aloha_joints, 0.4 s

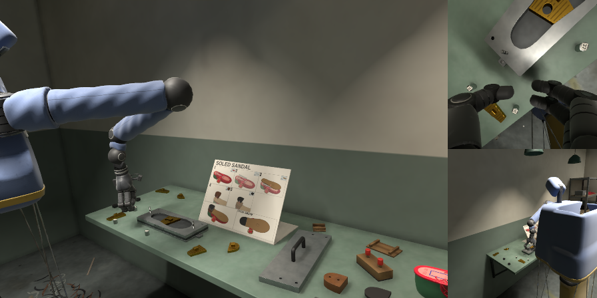R joints 94 29 -118 134 -66 -24 -39, 517 -84 87, 14 6 -99, -64 -75 -14, 29, tips 0 -26 159, 15 25 160, -15 25 160. Torso joints 799. Base. Camera -33 -1476 620, 62 76 -20, 76 -64 -8
[1.645, 0.514, -2.062, 2.337, -1.156, -0.415, -0.687, 0.19, 0.000, -0.026, 0.159, 0.015, 0.025, 0.160, -0.015, 0.025, 0.160, 0.799, 0.000, 0.000, 0.000]

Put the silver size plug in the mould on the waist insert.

[1.604, 0.386, -2.011, 2.293, -1.219, -0.304, -0.103, 0.19, 0.000, -0.026, 0.159, 0.015, 0.025, 0.161, -0.015, 0.025, 0.161, 0.799, 0.000, 0.000, 0.000]
